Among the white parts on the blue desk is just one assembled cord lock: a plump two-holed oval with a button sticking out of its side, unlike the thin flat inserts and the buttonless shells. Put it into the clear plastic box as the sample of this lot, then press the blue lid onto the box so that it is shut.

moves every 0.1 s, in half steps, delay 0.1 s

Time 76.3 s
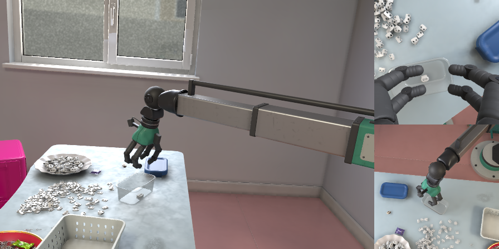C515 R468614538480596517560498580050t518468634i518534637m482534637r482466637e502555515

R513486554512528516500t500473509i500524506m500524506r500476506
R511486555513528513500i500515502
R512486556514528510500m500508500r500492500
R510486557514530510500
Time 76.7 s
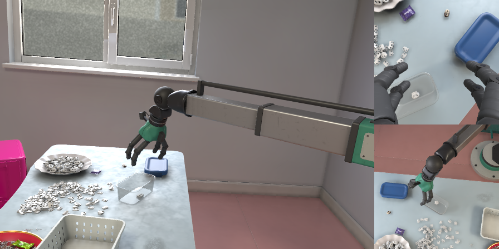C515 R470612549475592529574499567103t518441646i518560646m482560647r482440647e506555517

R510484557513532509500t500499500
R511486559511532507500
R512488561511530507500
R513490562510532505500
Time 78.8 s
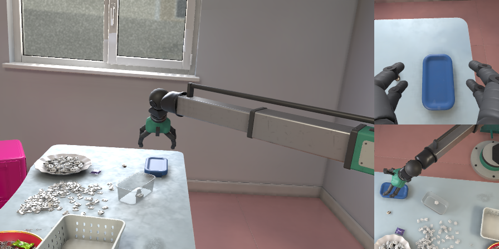C515 R476613587496582556600500507109t518438646i518563647m482562646r482438646e499562538

R500552500e498542501
R500548500e499542498
R499550498e499542498
R499550498e500542500
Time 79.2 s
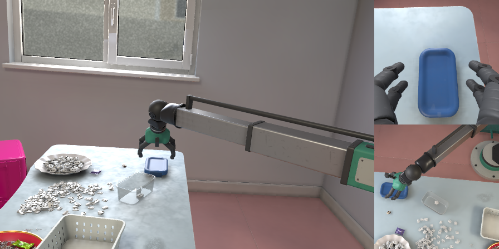C515 R476624587496583556600500507109t518438646i518563647m482562646r482438646e498574538

R500544500e501542497
R500530500e500536493
R500512500503500501500e500516496
hold
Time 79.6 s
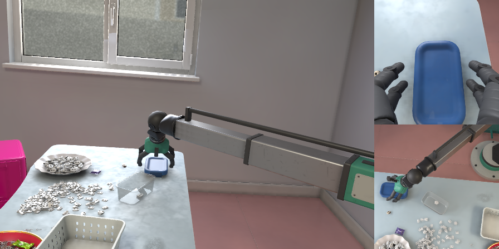C515 R476632587496582557600500507109t518438646i518563647m482562646r482438646e499582537

hold
hold
Rt500501500m500499500r500501500
R501502502t500510500i500491500m500490500r500510500
R503502505t500512500i500489500m500488500r500513500
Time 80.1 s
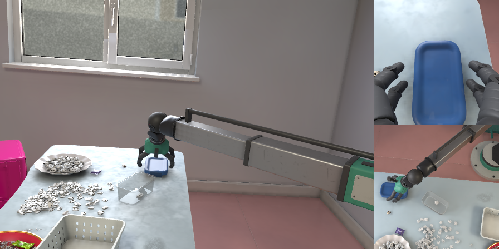C515 R476632587496582557600500507108t518438646i518563647m482562646r482438646e499581537

R502500503i500489500m500488500r500512500
Rt500506500i500489500m500488498r500512498
Ri500489497m500499500r500500501
Rt500504500i500496500m500500501r500500501
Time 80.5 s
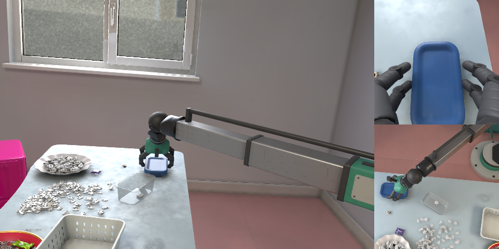C515 R477632588496582557600500507082t518450646i518549647m482552646r482449646e499581538

Rt500506499i500495498r500500501
Rt500497500i500496500m500493501r500506500
Rt500502501i500486499m500483500r500516500
Rt500509500i500478497m500473498r500526498
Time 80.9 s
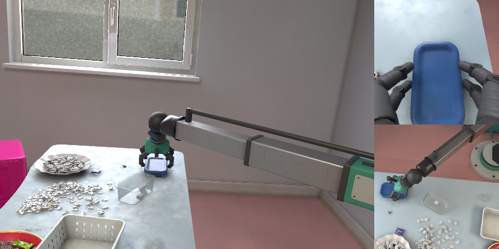C515 R477632588496582557600500507073t518453646i518542645m482552647r482448646e499581538

Rt500516499i500474495m500467496r500532497
Rt500513499
Ri500491498
Rt500502500i500498500
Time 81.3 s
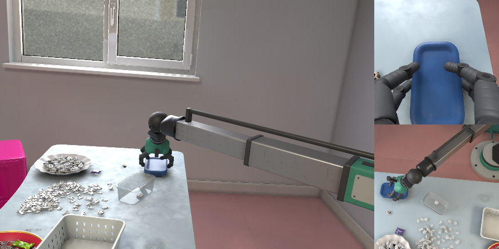C515 R477632588496582557600500507033t518467646i518516641m482550647r482449646e499581538

Rt500490498i500526503m500490497r500510497
R500494500m500489496r500512496
R500480500i500523502m500487495r500514495e500482500
R500464500m500485496r500516496e500466500
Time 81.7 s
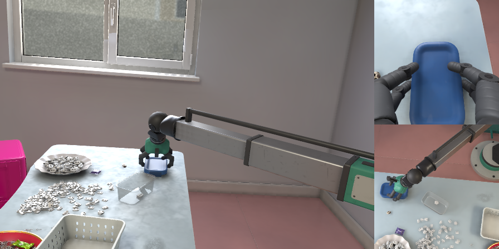C515 R477631588496582557600500507055t518461645i518532644m482551645r482449645e499581538

R500452500m500483498r500517498e501458497
R500444500m500482498r500519498e500456493
R500444500m500480499r500521499e502456492
R500448500m500478499r500522499e501458497
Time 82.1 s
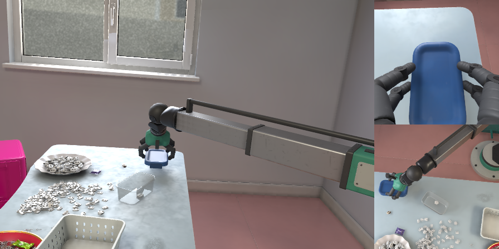C515 R477622588496581558600500507068t518458644i518542644m482551642r482449642e499572537

R500454500m500477499r500524499e501458502
R500466500m500475499r500525499e500460507
R500482500m500473499r500527499e500480504
Rm500471498r500528498
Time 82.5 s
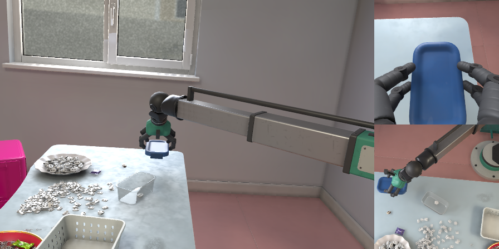C515 R477612588496582557600500507068t518458644i518542644m482551643r482450643e499562538

Rm500470498r500530498
Rm500468497r500532497
Rm500467496r500533496
R500500500500498500500m500465495r500534495
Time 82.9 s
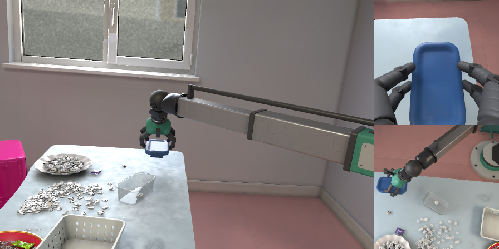C515 R477612588496582557600500507068t518458644i518542644m482551644r482450644e499562538

R500502496500492500500m500464495r500536495
R499502487497484499500m500462494r500537494
R498504478497474499500m500461494r500539494
R496504472497464499500m500460493r500540493
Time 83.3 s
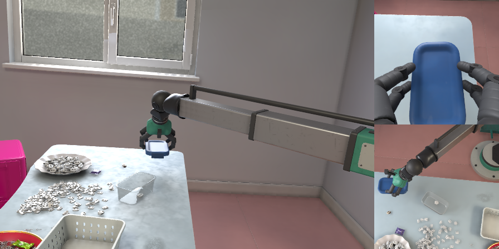C515 R476613585489583555598500519068t518458644i518542644m482550644r482450644e502562536

R498502466497456499500m500459492r500541492
R497500462498450501500m500457492r500543492
R496498460499448503500m500456491r500544491
R494500461501448502500m500455491r500545490
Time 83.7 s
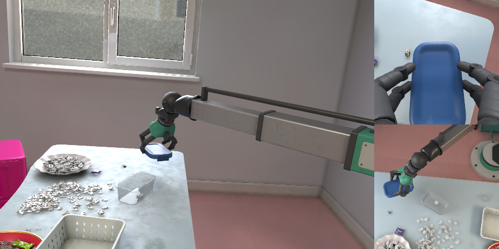C515 R475613576470583547585501553068t518458644i518542644m482550644r482450644e513562532

R496498460501446502500m500455490
R496498460502446503500
R494496461502448503500
R493496459501448502500
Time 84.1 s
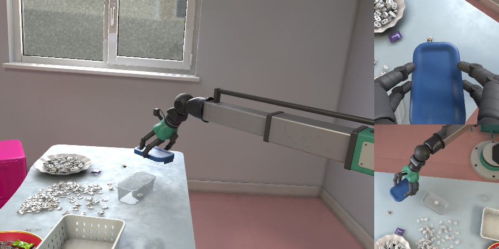C515 R473612567452582532557501582068t518458644i518542644m482550644r482450644e522562531

R493496459501446502500
R494496461500446504500
R494496464500446504500
R493494462500446504500
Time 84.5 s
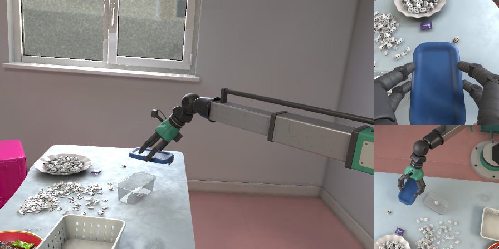C515 R472611558441580511519501598068t518458644i518542644m482550644r482450644e526562535

R492492460500446504500
R493492462499448506500
R493492462499448506500
R493494462499446506500
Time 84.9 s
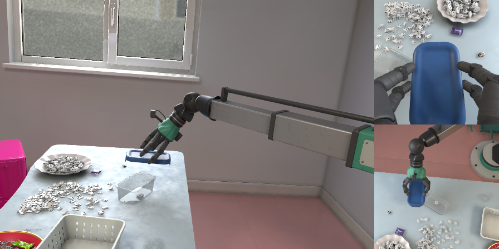C515 R470610548439578486479501598068t518458644i518542644m482550644r482450644e526562540

R493492462497446507500
R491492463496448505500
R490492461496448505500
R490490461494446506500
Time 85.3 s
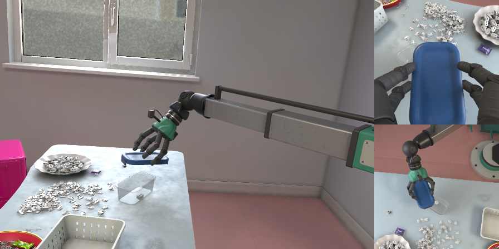C515 R468608539447575461442501581068t518458644i518542644m482550644r482450644e520562546

R491488463493448507500
R491486463492450505500
R490484466490456506500
R492484472491462508500
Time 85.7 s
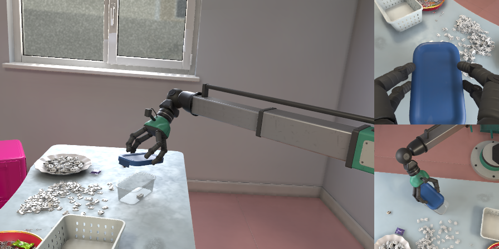C515 R467605530462570439416502554068t518458644i518542644m482550644r482450644e509562551

R495486477493470507500
R496490486493480504500
R497494492
R499498498498498501500
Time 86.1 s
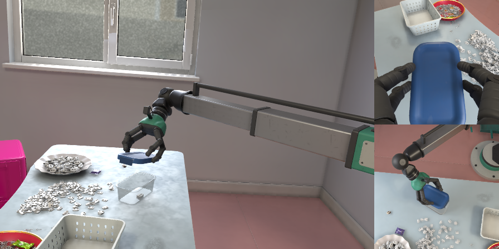C515 R466602526470566431408500540068t518458644i518542644m482550644r482450644e504562553

hold
hold
hold
R500506500e500506500
R500520500e500520500
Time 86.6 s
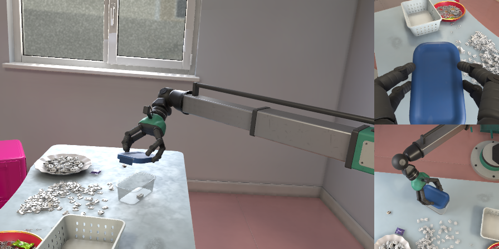C515 R466602526470565430408500540068t518458644i518542644m482550644r482450644e503562553

R500536500e500534500
R500548500e501542497
R500552500e500544496
R500548500e499544498
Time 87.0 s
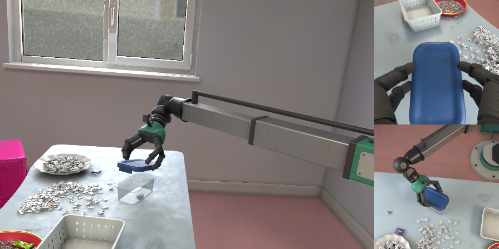C515 R466612526470566431408500540068t518458644i518542644m482550644r482450644e503571552

R500536500e501540502
R500520500e501524502
hold
hold
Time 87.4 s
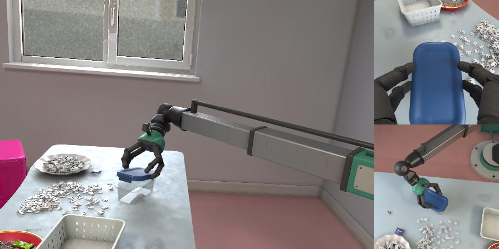C515 R466617526470565430408500540068t518458644i518542644m482550644r482450644e503577553

hold
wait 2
R499500498
R498498494
R497500492
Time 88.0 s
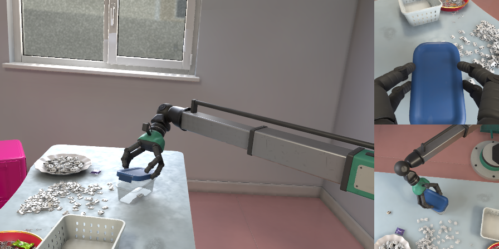C515 R466617525470565430408500540068t518458644i518542644m482550644r482450644e503577552

R497502492
R497502495502500499500
R497502495
R497502495
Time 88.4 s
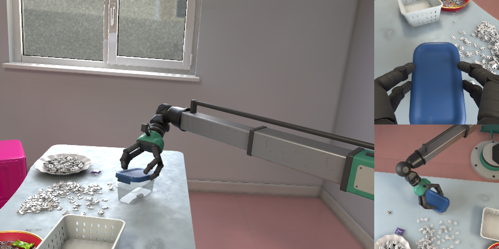C515 R465617524470566431408500539068t518458644i518542644m482550644r482450644e503577551

R498502494
R498504497502502499500
R498506497503500498500
R498508497504500500500
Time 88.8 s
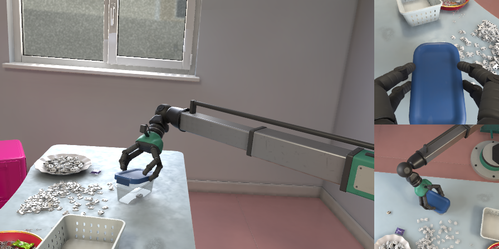C515 R465618523471567432408501540068t518458644i518542644m482550644r482450644e502577549

R498508497506500498500
R500508496505500497500
R498508497503500498500
R499506498503500498500
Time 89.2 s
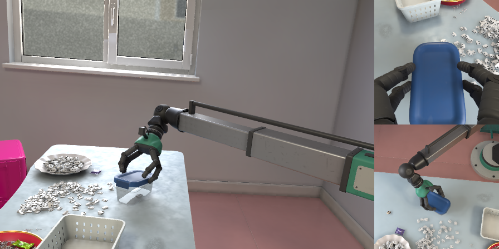C515 R465620522472570434408500540068t518458644i518542644m482550644r482450644e502577547

R499506498503500498500
R500506496504500500500
R500506496504500500500
R499506498503500498500
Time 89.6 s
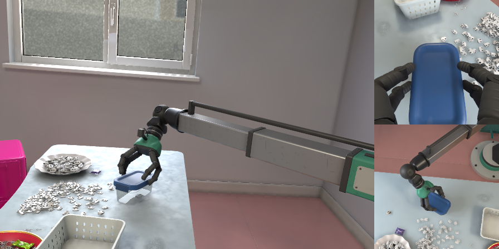C515 R465621522472572437408500540068t518458644i518542644m482550644r482450644e501577546

R497506499503500498500
R499506498503500498500
hold
hold
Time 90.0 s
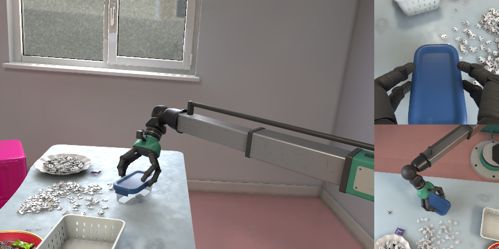C515 R464622522474574438408500540068t518458644i518542644m482550644r482450644e500577544

Rt500499502i500502502m500455493r500545493
Rt500490503i500510503m500462498r500538498
R500502500500500500500t500487502i500513502m500467500r500534500
R500502500t500489501m500468500r500532500
R499502498500500500500m500468500r500531500
Rm500469499r500530499
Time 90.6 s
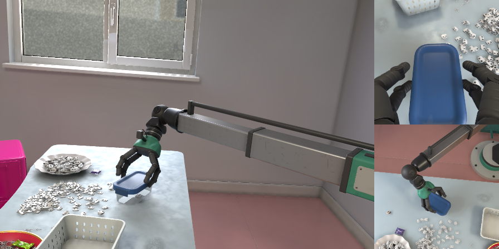C515 R465622522474574439408500540093t518445647i518554647m482551647r482450647e500577544

Rm500470499r500529499
R497502499m500471499r500528499
Rr500527499
Rm500473499r500526499
Rm500474499r500525499
Rm500475499
Rm500476499r500523499
Rm500477499
Rm500478499r500522499
Rm500479499r500521499
Rm500480499r500520499
R500500500m500481499r500519499
Rm500482499r500518499
R500496500497500502500m500483499r500517499
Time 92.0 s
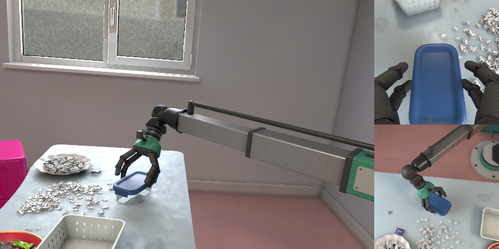C515 R465622522473574439408500540095t518444647i518555646m482551647r482449647e500577544

R500492500494500502500m500484500r500516500
R500486500490500504500r500515500
R500480500487500506500t500504500i500498500m500487500r500513500
R500478500487500506500t500512499i500489500m500497500r500503500
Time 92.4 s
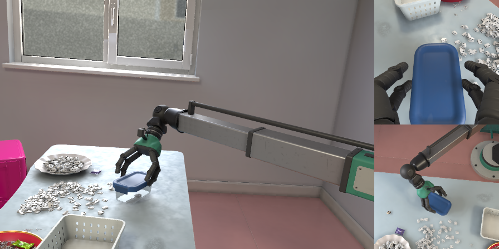C515 R465620522472570435408500540095t518444647i518555646m482551647r482449647e501577546

R500482500490498506500t500514497i500487498m500501500r500500499
R502488499493498504500t500511496i500487495r500499500
R500494500t500506495i500494497m500501500
R500496500t500493503i500497501m500497500r500504500
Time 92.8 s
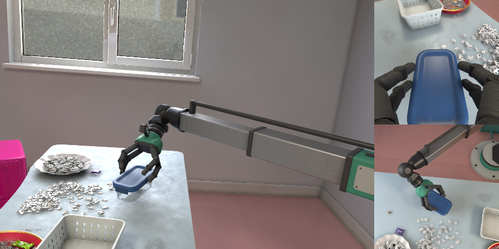C515 R465617521470565430408500539066t518459643i518541643m482553647r482447647e502577548

Rt500501503i500491497m500485499r500516499
Rt500504503i500488496m500483499r500517499
Rt500505495i500500497m500499500r500502500
Rt500502495m500498494r500501494
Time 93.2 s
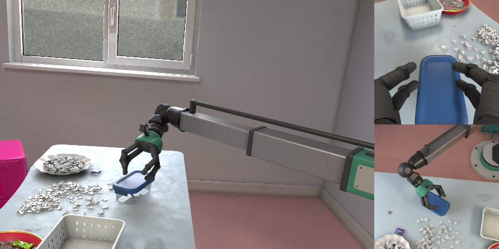C515 R465616521470565430408500539055t518461645i518532640m482540646r482461646e502576548

Rt500499500i500503500m500499499r500501499
Rt500498501i500504500m500499498r500500498
Rt500501500i500499500m500499501r500501501
R498504501t500505498i500495499m500494499r500506499
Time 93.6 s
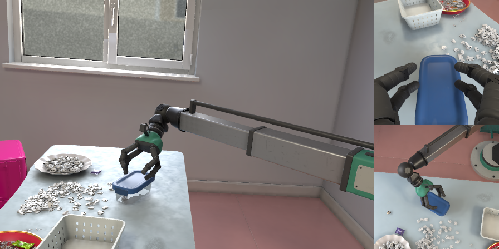C515 R465616521470565430408500539062t518460643i518538641m482540644r482460644e502576548

R494506502502498499500t500507498i500492499m500491499r500509499
R494508502503498498500t500499499i500503501m500500497r500499497
R497506499505500497500t500499500i500501500m500501500r500499500
R499506498506500498500t500502499i500497499m500497499r500503499
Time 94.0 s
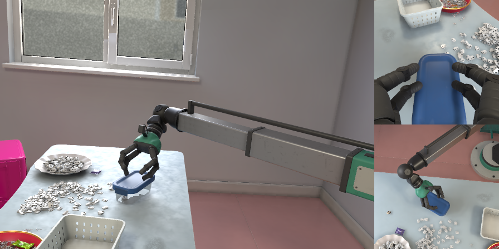C515 R464618522472567431408500538057t518463641i518536641m482536642r482464642e500577548

R499506498t500498500i500504500m500503499r500497499
R500506500503500498500m500503498
R500506500503500498500t500496500
R499508498503500498500m500504499r500495499
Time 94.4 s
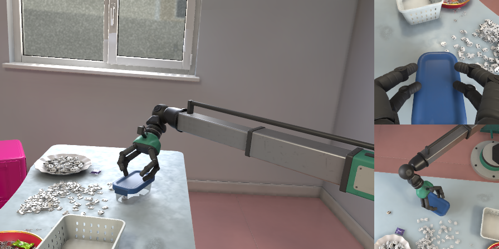C515 R464619521472569433408500538061t518461641i518538641m482537641r482464641e500576547

R500508500503500498500r500494500
R498510501503500498500m500504500
R499510503m500504501r500493501
R499512503503500498500m500505502r500492502
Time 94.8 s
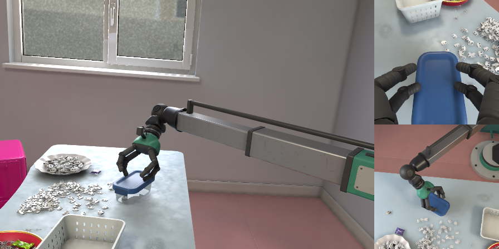C515 R464619521473571435408500538063t518461641i518539641m482537639r482464639e499576546

Rm500505502r500491503
R497504502497500499500m500506503r500490503
R498504504497500499500r500489504
Rr500489504
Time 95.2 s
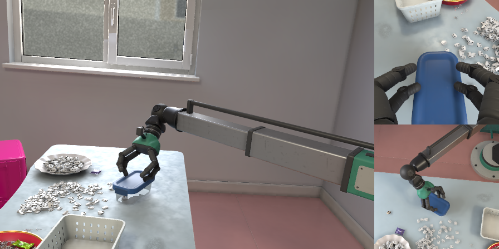C515 R464619521473570434408500538063t518461641i518539641m482537639r482464639e499576546

Rm500508503r500488504
Rm500508503r500487504
Rr500486504
Rm500509504r500485504
R497500502498500501500m500510504
R497494502494500502500r500484504
R498488501489500505500m500512503r500483503
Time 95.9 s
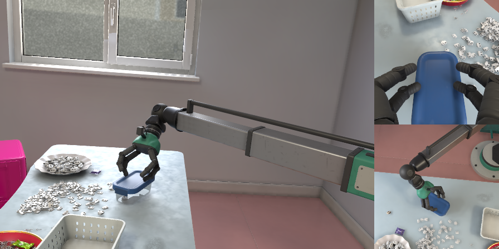C515 R464619521473570434408500538063t518461641i518539641m482536641r482463641e499576547

R500484500489500505500m500513501
R500488500492500503500m500504499r500502499
R500492500m500495498r500510498
Rm500493498r500511498
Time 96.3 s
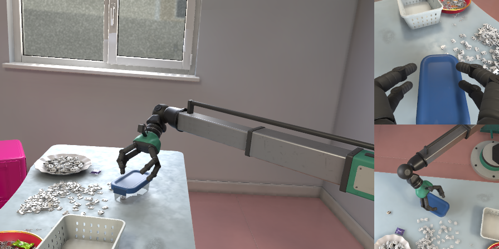C515 R463617521471565430408501538063t518461641i518539641m482547643r482450643e500577549

Rm500494498r500508498
R500498500
R500490500e502488499
R500474500e502472499
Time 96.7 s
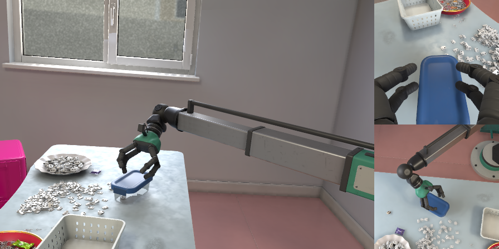C515 R463616521471565429408501538062t518461641i518539641m482540641r482460641e500576549

R500456500e501462502
R500448500e502456503
R500444500e503456505
R500448500e502458503
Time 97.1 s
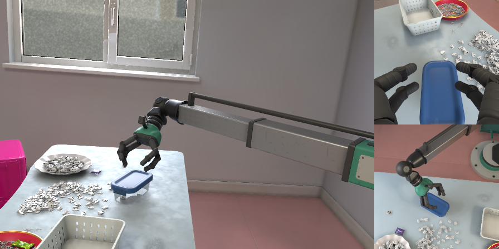C515 R463607521471564429408501538062t518461641i518539641m482540640r482460641e500566549

R500450500e501458502
R500456500504500500500e502458499
R500468500e500462496
hold
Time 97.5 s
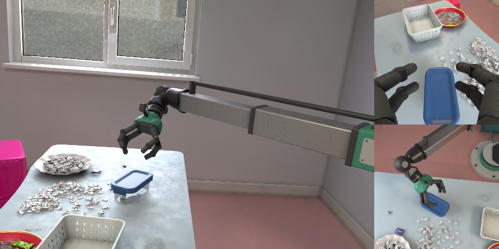C515 R463598521471564429408500538062t518461641i518539641m482540640r482460641e501559549

hold
hold
hold
hold
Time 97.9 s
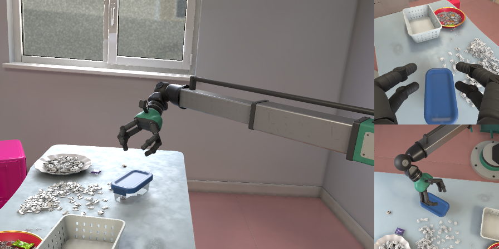C515 R463596521471565430408500538062t518461641i518539641m482540640r482460641e500556549

hold
hold
hold
hold
